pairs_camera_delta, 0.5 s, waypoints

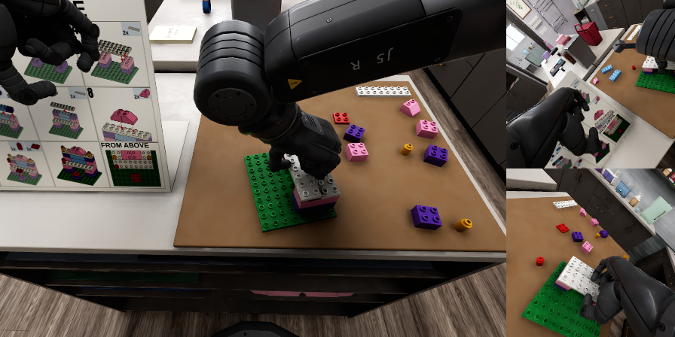R 76 -2 410, -3 57 82, 98 -15 14, 16, tips 17 25 107, 18 67 108, 6 45 63, -10 42 56, -22 42 51. L -209 -97 282, 0 60 80, -37 75 -56, 21, tips 16 -22 107, 17 -72 108, 7 -44 74, -10 -41 66, -21 -39 59. Base. Head 2 42. Camera 387, 0 -60 -80

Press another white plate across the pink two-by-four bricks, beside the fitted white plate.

R: position x=+1 y=+1 z=+1 rotation rx=-0.2 ry=+0.0 rz=+0.0 grip=+2 thumb thumb_x=+0 thumb_y=-1 thumb_z=+0 index index_x=+0 index_y=+2 index_z=+0 middle middle_x=+0 middle_y=+0 middle_z=+0 ring ring_x=+0 ring_y=+0 ring_z=+0 little little_x=+0 little_y=+0 little_z=+0 | L: position x=+0 y=+0 z=+0 grip=+1 thumb thumb_x=+1 thumb_y=+0 thumb_z=+0 index index_x=+0 index_y=+0 index_z=+0 middle middle_x=+0 middle_y=+0 middle_z=+0 ring ring_x=+0 ring_y=+0 ring_z=+0 little little_x=+0 little_y=+0 little_z=+0 | base forward=+0 left=+0 turn_left=+0.0 | head pan=+0.1 tilt=+0.0
